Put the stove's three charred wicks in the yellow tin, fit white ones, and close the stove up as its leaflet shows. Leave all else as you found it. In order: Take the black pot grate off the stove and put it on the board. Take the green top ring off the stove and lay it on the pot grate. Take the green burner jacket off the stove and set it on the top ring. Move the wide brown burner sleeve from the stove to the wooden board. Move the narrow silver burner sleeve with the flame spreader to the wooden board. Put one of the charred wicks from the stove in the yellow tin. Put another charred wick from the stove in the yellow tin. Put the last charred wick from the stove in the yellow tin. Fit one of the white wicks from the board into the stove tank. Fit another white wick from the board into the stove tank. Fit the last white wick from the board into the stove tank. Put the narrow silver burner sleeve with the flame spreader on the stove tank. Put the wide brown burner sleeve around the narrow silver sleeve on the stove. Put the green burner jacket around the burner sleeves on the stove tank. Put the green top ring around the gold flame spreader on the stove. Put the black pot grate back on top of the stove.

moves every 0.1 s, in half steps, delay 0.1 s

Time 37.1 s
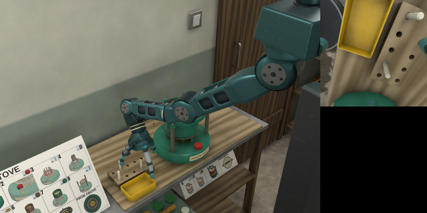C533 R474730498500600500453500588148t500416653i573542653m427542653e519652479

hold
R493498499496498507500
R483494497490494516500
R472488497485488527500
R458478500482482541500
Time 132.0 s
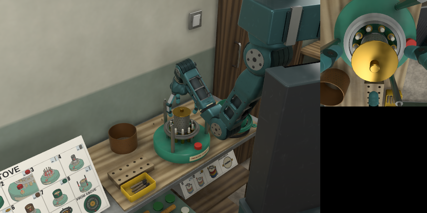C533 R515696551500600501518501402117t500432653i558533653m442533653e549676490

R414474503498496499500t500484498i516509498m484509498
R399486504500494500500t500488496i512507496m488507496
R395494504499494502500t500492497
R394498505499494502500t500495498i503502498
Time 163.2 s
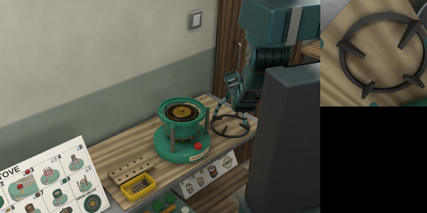C533 R585737593500600500446500416148t500411650i577545650m423544650e573667513

R499540502
R499528502501500498500
R500516500
hold
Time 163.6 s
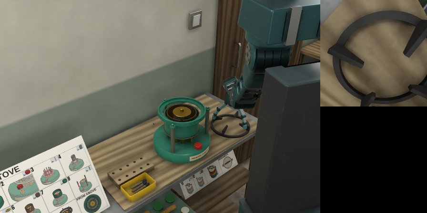C533 R585745593500600500446500416148t500405646i582547646m418547646e573666515

hold
hold
Rt500504503i494497505m506497505
Rt500511505i486492506m514492506
Rt500519508i486492506m514492506
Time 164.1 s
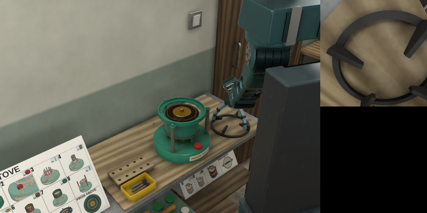C533 R585745593500600500446500416148t500407647i580546648m420546648e573665515

Rt500527510
Rt500527508
Rt500528506
Rt500528505m502499501
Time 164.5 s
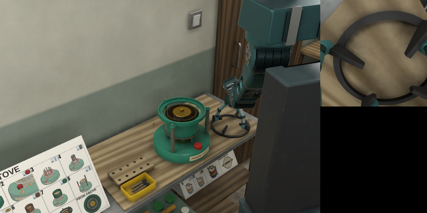C533 R585744593501600501446501416140t500425656i569540652m431540652e573665515

Rt500528504i498499501m503498501
Rt500528504i497498502m505497502
Ri495497502m507496502
Ri494497502m508495502
Ri493496502m509495502
R499500495
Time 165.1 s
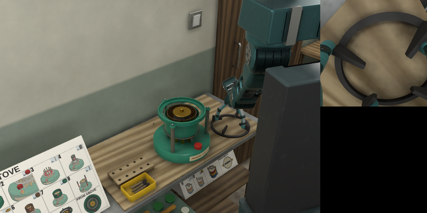C533 R585744593501600501446502416140t500425656i569540652m431540652e573665515

R499484494497498501500
R498462496499496502500
R499428502499492502500
R502402501499490502500
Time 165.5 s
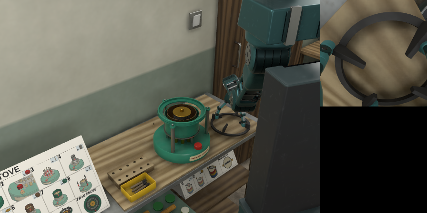C533 R585737593501600501449501414140t500425657i569540652m431540652e573668512

R500390500499490502500
R497388498499490502500
R487390494497490501500
R477394488498488499500
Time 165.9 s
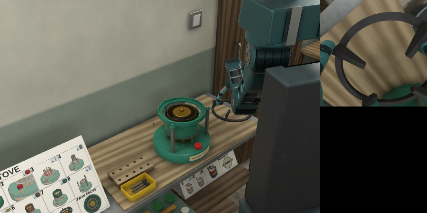C533 R584717592500600501455501411140t500425657i569540652m431540652e573669510

R462400481500488500500
R448408473499488502500
R434420466497490501500
R421434461497490501500
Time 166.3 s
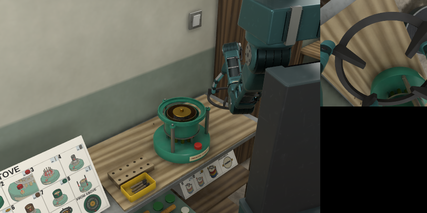C533 R573695587501600501464501407140t500425657i569540652m431540652e569669511

R411450457497488501500
R408466455499488502500
R405476451499490502500
R404482450497490501500
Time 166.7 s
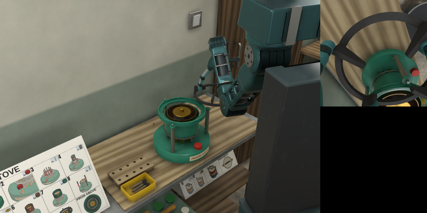C533 R554688577500600501472501404140t500425657i569540652m431540652e561670508

R404484450498488499500
R404488450498488499500
R404494450497488501500
R405498451499488502500
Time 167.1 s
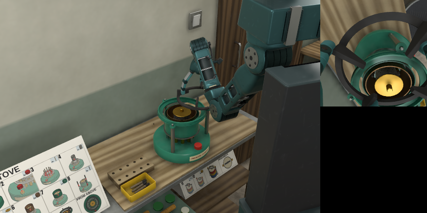C533 R533686567501600501480501402140t500425657i569540652m431540652e551671503

R417508456499490502500
R430518464499492502500
R457524478500494500500
R480524490500494500500
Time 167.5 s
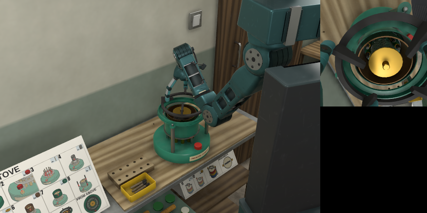C533 R519690559501600501486501401140t500425657i569540652m431540652e546672498

R497516498
hold
R503498499497500501500
hold
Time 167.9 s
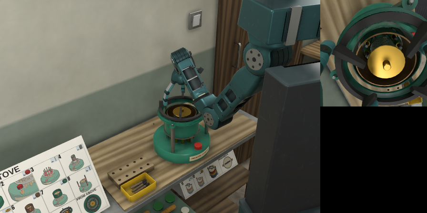C533 R518692559501600501488501401140t500425657i569540652m431540652e547673497

R500496500
hold
R500496500502500501500
R499498497504500500500
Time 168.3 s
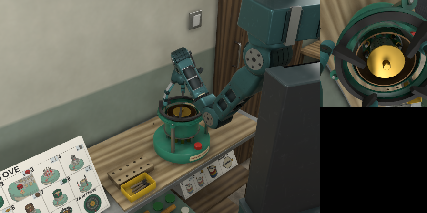C533 R518692559501600501488501401140t500425657i569540652m431540652e547673497

R499502497
R501508498
R501514498
R500514500
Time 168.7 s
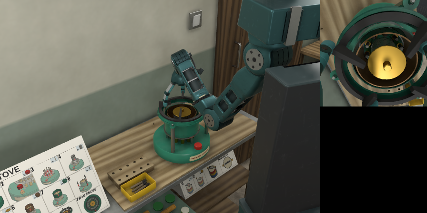C533 R518694559501600503488503401140t500425657i569540652m431540652e547674495

R500508500
hold
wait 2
Rt500521503i499499500m501499500
Rt500507502i499500500m501500500
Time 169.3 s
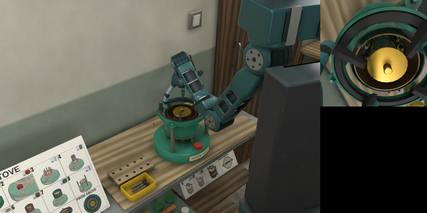C533 R518695559501600502488502401141t500425656i570540652m430540652e548674495

R500496500t500499500i501500500m499500500
R500490500
R500472500t500499499i502501500m498501500
R503454499500502500500t500499499i502501500m498501500
R512448503500504500500t500493497i506504498m494503499
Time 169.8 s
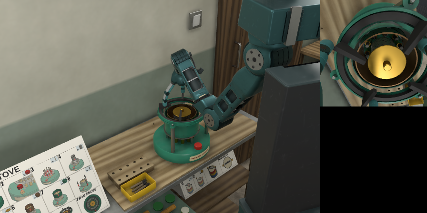C533 R518690559501600503488503401145t500423656i572541652m428541651e546672497

R524450510500506500500t500484492i510506495m489506495
R552460522497510501500t500479489i512507492m488507492
R578472534497512501500t500485491
R593482540497512501500
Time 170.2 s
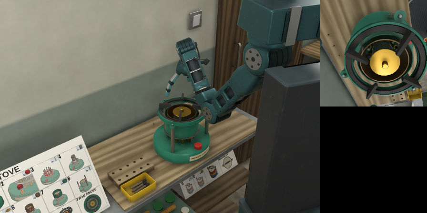C533 R526682562500600502482502402148t500405647i581547647m418547646e546670501

R596486542497512501500
R599488542497512501500t500500499
R597490541497512501500
R591490539500512500500
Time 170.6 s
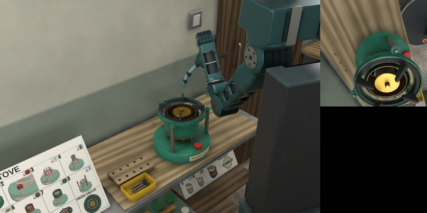C533 R547679571499600500473500404148t500401644i585549644m415549643e555668509

R586494536501512498500
R565500528501508498500
R543504517500506500500
R521504508
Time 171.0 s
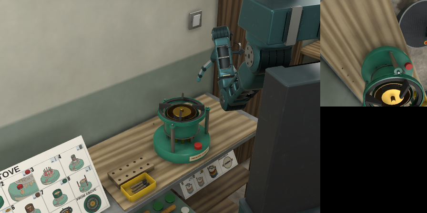C533 R563678578499600500467499406148t500402644i585549644m415549643e563666514

hold
hold
hold
hold
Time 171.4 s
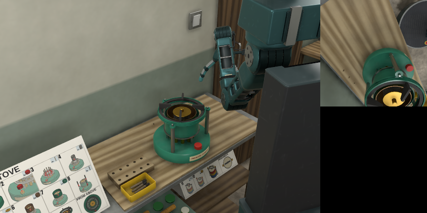C533 R564678578499600500466500406148t500402644i585549644m415549643e565666514

hold
hold
hold
hold
hold
